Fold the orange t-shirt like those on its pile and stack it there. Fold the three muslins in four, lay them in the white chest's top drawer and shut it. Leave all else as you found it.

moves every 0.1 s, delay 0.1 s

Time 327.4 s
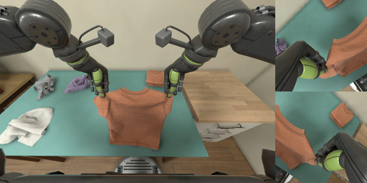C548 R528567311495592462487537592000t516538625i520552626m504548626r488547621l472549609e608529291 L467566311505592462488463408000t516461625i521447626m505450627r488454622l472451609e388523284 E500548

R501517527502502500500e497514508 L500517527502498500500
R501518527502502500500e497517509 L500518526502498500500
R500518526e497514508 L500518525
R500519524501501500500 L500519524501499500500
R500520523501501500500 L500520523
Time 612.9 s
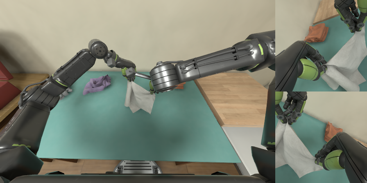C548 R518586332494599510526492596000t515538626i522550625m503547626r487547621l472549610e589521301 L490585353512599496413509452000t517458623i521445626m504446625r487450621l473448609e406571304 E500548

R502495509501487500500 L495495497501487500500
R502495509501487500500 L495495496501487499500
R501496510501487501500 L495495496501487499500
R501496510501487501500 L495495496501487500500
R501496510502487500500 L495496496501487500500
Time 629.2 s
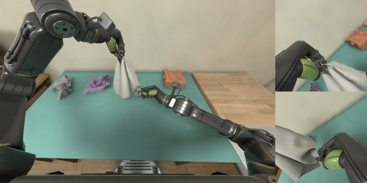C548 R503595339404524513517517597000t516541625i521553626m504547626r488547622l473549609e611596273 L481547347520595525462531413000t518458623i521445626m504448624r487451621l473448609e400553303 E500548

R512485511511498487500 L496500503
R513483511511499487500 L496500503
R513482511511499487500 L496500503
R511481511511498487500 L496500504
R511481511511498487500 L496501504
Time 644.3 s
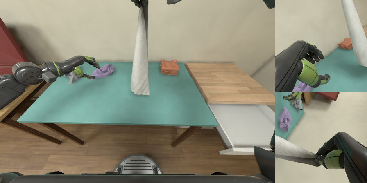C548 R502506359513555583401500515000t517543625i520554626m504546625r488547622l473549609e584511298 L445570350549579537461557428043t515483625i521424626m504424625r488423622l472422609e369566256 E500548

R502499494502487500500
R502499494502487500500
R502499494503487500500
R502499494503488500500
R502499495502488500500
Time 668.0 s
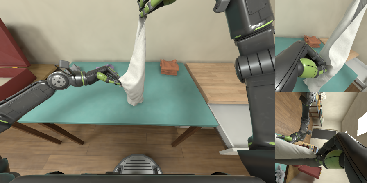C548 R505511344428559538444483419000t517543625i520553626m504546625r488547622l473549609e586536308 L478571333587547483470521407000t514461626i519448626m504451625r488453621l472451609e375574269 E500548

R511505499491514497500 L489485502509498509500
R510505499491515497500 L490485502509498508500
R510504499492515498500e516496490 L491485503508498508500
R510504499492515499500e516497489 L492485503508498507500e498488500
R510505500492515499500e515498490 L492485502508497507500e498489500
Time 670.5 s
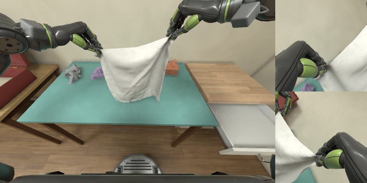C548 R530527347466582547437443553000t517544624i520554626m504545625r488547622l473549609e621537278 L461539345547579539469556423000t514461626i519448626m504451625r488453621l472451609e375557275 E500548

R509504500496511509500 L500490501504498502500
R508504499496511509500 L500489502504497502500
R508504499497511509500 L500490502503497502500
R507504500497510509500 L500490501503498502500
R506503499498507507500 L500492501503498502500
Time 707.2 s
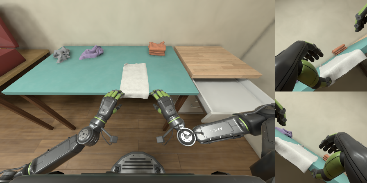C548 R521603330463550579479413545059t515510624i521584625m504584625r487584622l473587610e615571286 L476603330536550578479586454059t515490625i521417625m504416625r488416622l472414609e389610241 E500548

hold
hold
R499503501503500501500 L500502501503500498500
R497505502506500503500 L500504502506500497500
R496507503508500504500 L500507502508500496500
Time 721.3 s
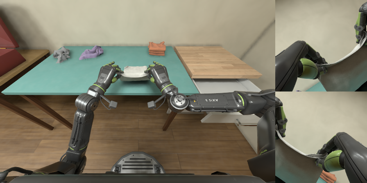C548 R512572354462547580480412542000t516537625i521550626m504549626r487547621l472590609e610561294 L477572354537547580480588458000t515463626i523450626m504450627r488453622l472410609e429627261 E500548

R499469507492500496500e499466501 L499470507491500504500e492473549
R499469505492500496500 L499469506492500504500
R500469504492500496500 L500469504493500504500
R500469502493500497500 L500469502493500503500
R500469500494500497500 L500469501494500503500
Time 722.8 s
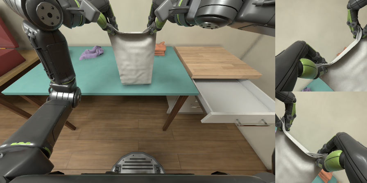C548 R512524356473577557467437570000t516537625i521550626m504549626r487547621l472590609e605515286 L477524356527577558467564430000t515462625i523450626m504450627r488453622l472410609e427572312 E500548

R501476481497500498500 L500475481497500502500e487465502
R500487476 L499487476e484477498
R500496473 L500496473e483486496
R501502473 L500502473e484490495
R501509479 L500509478e482498494
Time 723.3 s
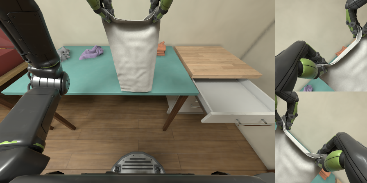C548 R512514345475580554466441573000t516538625i521550626m504549626r487547621l472590609e605509281 L477514345525580554466559427000t515462625i523449626m504450627r488453622l472410609e422556314 E500548

R500518488 L500519487e478508492
R500525495 L500527494e476515490
R500530497 L499531497e473517487
R500530501 L499531501e480521488
R499527507 L499529507
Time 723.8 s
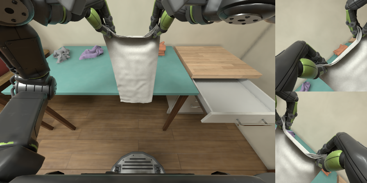C548 R512525339475580554466441573000t516538625i521550626m504549626r487547621l472590609e608512280 L477525339525580554466559427000t515462625i523449626m504450627r488453622l472410609e410560309 E500548

R500522510 L500524510
R500516510 L500518510
R500509506 L499509506
L499503502
hold
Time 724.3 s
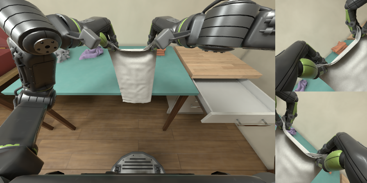C548 R512536344475581554466441573000t516538625i521550626m504549626r487547621l472590609e608518284 L477536344525581554466559427000t515462625i523449626m504450627r488453622l472410609e406570305 E500548

hold
hold
L500499499
hold
hold
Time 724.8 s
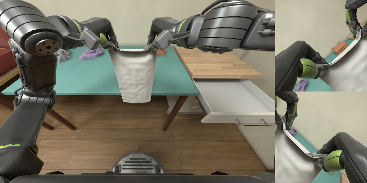C548 R512537344475581554466441573000t516538625i521550626m504549626r487547621l472590609e608518284 L477537344525581554466559427000t515462625i523449626m504450627r488453622l472410609e406570305 E500548

hold
R500499499
hold
hold
hold
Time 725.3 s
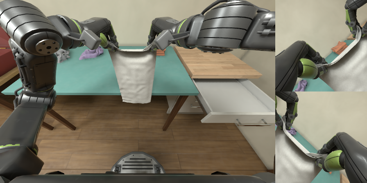C548 R512537344475581554466441573000t516538625i521550626m504549626r487547621l472590609e608518284 L477537344525581554466559427000t515462625i523449626m504450627r488453622l472410609e406570305 E500548

hold
hold
hold
hold
hold
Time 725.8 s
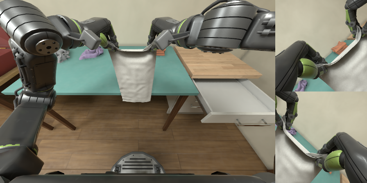C548 R512537344475581554466441573000t516538625i521550626m504549626r487547621l472590609e608518284 L477537344525581554466559427000t515462625i523449626m504450627r488453622l472410609e406570305 E500548

hold
hold
hold
hold
R500499504 L499499504
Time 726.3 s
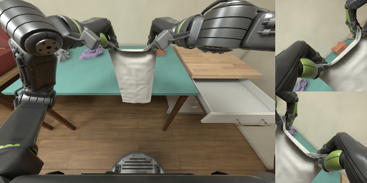C548 R512537344475581554466441573000t516538625i521550626m504549626r487547621l472590609e608518284 L477537344525581554466559427000t515462625i523449626m504450627r488453622l472410609e406570305 E500548

R500499511 L499499510
R500499517499500500500 L499500516499500500500
R500499520e495499505 L499500520
R499500520 L499499521
R499499520 L499499521
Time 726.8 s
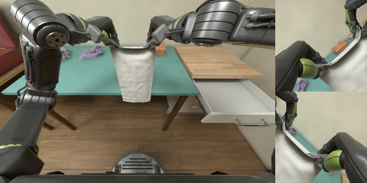C548 R512537352475581553466442574000t516538625i521550626m504549626r487547621l472590609e606518286 L477537352525581553466558426000t515462625i523449626m504450627r488453622l472410609e407571305 E500548

R500499521 L499499521
R500499521 L499499521
R500502520501500500500 L499501520
R500503520 L499503520502500500500
R500506520502500501500e495505507 L499506520
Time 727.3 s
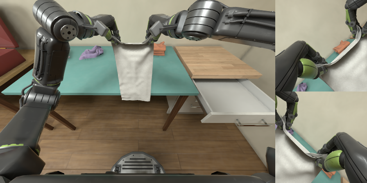C548 R512538364475581553466441573000t516538625i521550626m504549626r487547621l472590609e603520291 L476538364525581553466559427000t515462625i523449626m504450627r488453622l472410609e409571306 E500548

R499507519 L498508519502500499500
R499508519502500501500 L498509519
R500508519502500501500 L499508519502500499500
R500510518502500501500 L499509518502500499500
R500510518 L499511518502499499500
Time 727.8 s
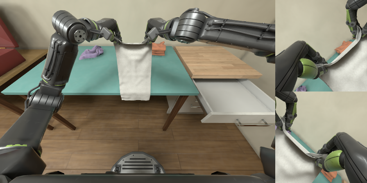C548 R511542376473579555466439571000t516538625i521550626m504549626r487547621l472590609e600524295 L476542376526579555467561428000t515462625i523449626m504450627r488453622l472410609e410575305 E500548

R500511517502500500500 L499512517502499499500
R500512517502500501500 L499512516502500500500
R500513516502500501500 L499513516502500500500
R500514515502501501500e495512508 L499514515502500499500
R500515514503501501500e495511507 L499515514502500499500
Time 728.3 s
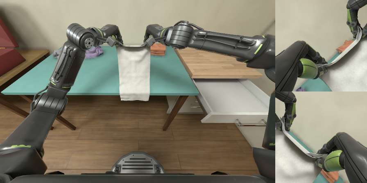C548 R511550386473577558467436570000t516538625i521550626m504549626r487547621l472590609e598530300 L476549386527577558468564430000t515462625i523449626m504450627r488453622l472410609e412579304 E500548

R500516513503500501500e496514507 L499515513503500499500
R500516512503500501500e497518507 L499516512503500499500
R500516512503500501500e497521507 L499517512503500499500
R500517512503500501500 L499518512503500499500
R501517512503500502500 L500517512503500498500
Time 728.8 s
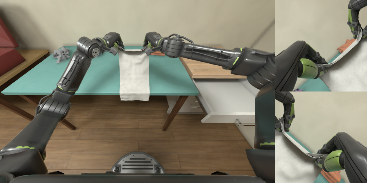C548 R511559394471573561469432566000t516538625i521550626m504549626r487547621l472590609e595538304 L475559394528574561469568433000t515462625i523449626m504450627r488453622l472410609e413585302 E500548

R501516513503500502500 L500516512503500498500
R500516512503500501500 L499516512503500499500
R499517512503500501500 L499517512503500499500
R500516513504500502500 L499517512504500499500
R500516513 L499517513503500499500
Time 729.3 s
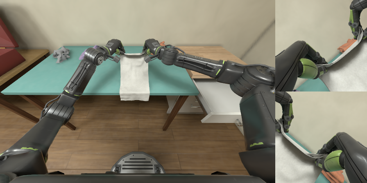C548 R510568401469569565470428563000t516538625i521550626m504549626r487547621l472590609e593550307 L475568401531569565471572437000t515462625i523449626m504450627r488453622l472410609e415590301 E500548

R500517513502500501500 L500516513502500499500
R500516513 L500515513
R500515513 L499515513
R500510510 L499510510
R500507506 L499506506
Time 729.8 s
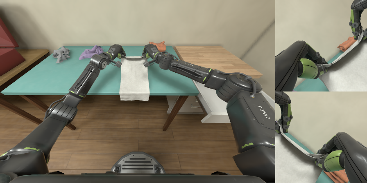C548 R510578409468567567471426561000t516538625i521550626m504549626r487547621l472590609e588561309 L475578409531567567472574439000t515462625i523449626m504450627r488453622l472410609e417592301 E500548

R500503503 L500502502
hold
hold
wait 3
R500498498
R500497498
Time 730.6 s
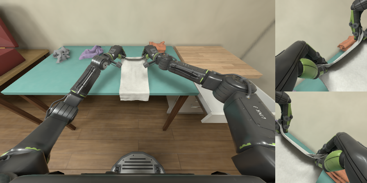C548 R510579411468567567472426561000t516538625i521550626m504549626r487547621l472590609e586563309 L475579411531567567472574439000t515462625i523449626m504450627r488453622l472410609e418592301 E500548

hold
hold
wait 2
R501499505e495495503 L500498505
R501499511e490495505 L500498511
R501498510 L500497510
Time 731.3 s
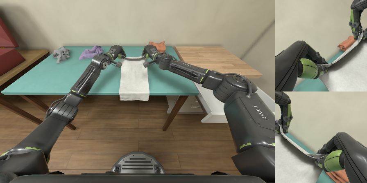C548 R510579412468567567471426561000t516538625i521550626m504549626r487547621l472590609e586561310 L475579412531567567472574439000t515462625i523449626m504450627r488453622l472410609e419591302 E500548

R501497504500501499500 L500496504
R501493493499501499500 L501493493499499500500
R501489484498500499500 L500490484498499501500
R501488479497500498500 L500489478497500502500
R500489477496500498500 L500489477496500502500
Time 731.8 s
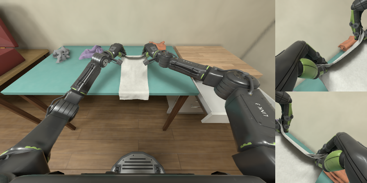C548 R511577411469569566471427562000t516538625i521550626m504549626r487547621l472590609e586557310 L475576411531569566472573438000t515462625i523449626m504450627r488453622l472410609e419590302 E500548

R501491478 L501490478497500501500
R501493479498500499500 L501493479498500501500
R501494480498500499500 L500495480498500501500
R501494480498500499500e510489494 L500494480
R501495479e508490495 L501494480499501501500
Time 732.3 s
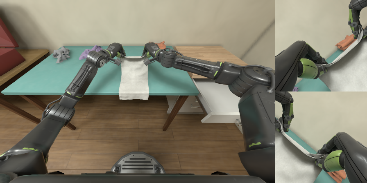C548 R511573400471572563470431566000t516538625i521550626m504549626r487547621l472590609e593551307 L475573400529572563470569434000t515462625i523449626m504450627r488453622l472410609e415592300 E500548

R501495479499500499500 L501495479498500501500e491501496
R501497479 L501497479
R501495480499499500500 L500496480
R500498480 L500498480
R501499480 L501499480
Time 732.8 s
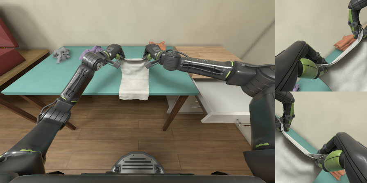C548 R511571389471574561469433567000t516538625i521550626m504549626r487547621l472590609e598547303 L476571389528574561470567433000t515462625i523449626m504450627r488453622l472410609e411594296 E500548

R501501479501500500500 L500500479501501500500
R501502479502500500500 L500502479
R500503480502500501500 L500504480502500499500
R501505480503500502500 L501505480503500498500
R501506480504500502500e508510495 L501506479504500498500
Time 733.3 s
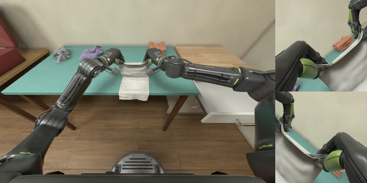C548 R511572378471572563469431565000t516538625i521550626m504549626r487547621l472590609e603551300 L476572378529572563470569434000t515462625i523449626m504450627r488453622l472410609e407599291 E500548

R501506481504500502500 L500505481504500499500
R500504488 L500503488
hold
hold
R499499499
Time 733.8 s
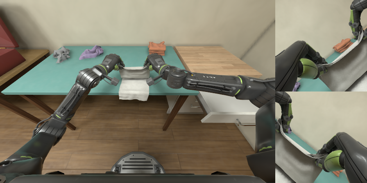C548 R512575371469568566471427562000t516538625i521550626m504549626r487547621l472590609e606555298 L476575371530569566471573438000t515462625i523449626m504450627r488453622l472410609e406604285 E500548

hold
R500501493501500500500 L500501493502500499500
R501505486503500501500 L500505486504500498500
R501509482505500502500 L500508482505500498500
R501510481506500503500 L500510481505500498500
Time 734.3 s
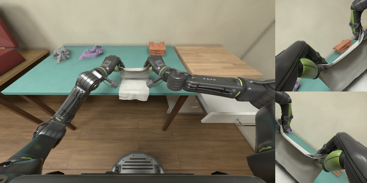C548 R512576368469567567471426561000t516538625i521550626m504549626r487547621l472590609e607557297 L477576369531566568472575440000t515462625i523449626m504450627r488453622l472410609e406606281 E500548

R501511482506500503500 L500512482506500497500
R500513483507500503500 L500513483507500497500
R500514484508500503500 L501514484508500497500
R501515484508500504500e503521491 L501515484508500496500
R501515485508500504500e500520492 L501514484508501496500
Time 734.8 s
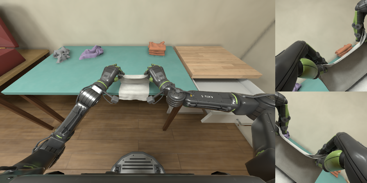C548 R512582360466557574475418552000t516538625i521550626m504549626r487547621l472590609e609569293 L476582361534557575476582448000t515462625i523449626m504450627r488453622l472410609e407617267 E500548

R500514485508500504500e499521492 L500515485508501496500
R500515486509500504500e499522491 L500516486509500496500
R500516487510500504500e498522491 L501517487509500496500
R501517488510500505500e496522492 L501517487510500496500
R500518488510500505500e495521493 L500518488510500495500
